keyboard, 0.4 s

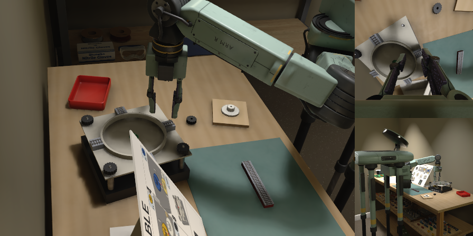R 11 559 731, 1 100 1, 100 -1 -2, 38. Base. Camera 703, 5 63 78, 100 -7 0

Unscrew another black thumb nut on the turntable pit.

> a50 r9 s74 e21
